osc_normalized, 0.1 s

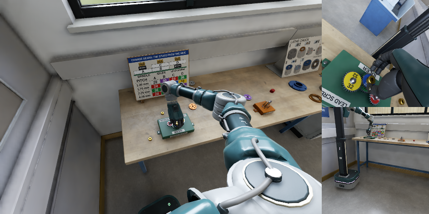R 453 -295 938, -8 1 -100, -99 11 8, 29, tips 15 25 125, 24 69 125, 7 69 125, -10 40 66, -21 39 60. Base. Head -25 51. Camera 124 -37 1601, 57 -26 -78, -42 -91 0

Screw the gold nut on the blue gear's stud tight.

[0.000, -0.001, -0.002, -0.004, 0.003, 0.197, 0.42, 0.000, 0.000, 0.000, 0.000, 0.000, 0.000, 0.000, 0.000, 0.000, 0.000, 0.000, 0.000, 0.000, 0.000, 0.000, 0.000, 0.000, 0.000, 0.000, 0.000]
